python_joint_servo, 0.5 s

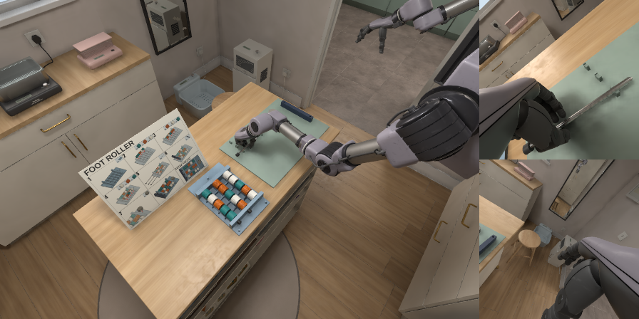R joints -30 114 127 40 -34 81, 487 -386 1201, 0 0 -100, 100 0 0, 96, tips 15 -12 123, 26 105 124, 5 106 125, -16 106 122, -40 102 103. L joints 23 -6 60 -12 -55 15, 588 230 878, -13 -3 -99, -98 -16 14, 19, tips 15 -30 124, 22 -64 125, 5 -64 125, -11 -40 66, -27 -38 59. Torso joints 781. Base. Camera 11 747 1837, 45 -37 -81, -63 -78 0
right.servo_j([-0.528, 1.988, 2.210, 0.693, -0.586, 1.413])
right.gripper.move(0.096)
right.move_thumb(0.015, -0.012, 0.123)
right.move_index(0.026, 0.105, 0.124)
right.move_middle(0.005, 0.106, 0.125)
right.move_ring(-0.016, 0.106, 0.122)
right.move_little(-0.040, 0.102, 0.103)
left.servo_j([0.405, -0.101, 1.055, -0.217, -0.966, 0.262])
left.gripper.move(0.019)
left.move_thumb(0.015, -0.030, 0.124)
left.move_index(0.022, -0.064, 0.125)
left.move_middle(0.005, -0.064, 0.125)
left.move_ring(-0.011, -0.040, 0.066)
left.move_little(-0.027, -0.038, 0.059)
torso.move(0.781)
base.move(0.000, 0.000, 0.000)

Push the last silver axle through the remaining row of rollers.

left.servo_j([0.404, -0.101, 1.056, -0.217, -0.965, 0.262])
left.gripper.move(0.008)
left.move_thumb(0.015, -0.036, 0.124)
left.move_index(0.022, -0.059, 0.125)
left.move_middle(0.005, -0.059, 0.125)
left.move_ring(-0.012, -0.040, 0.065)
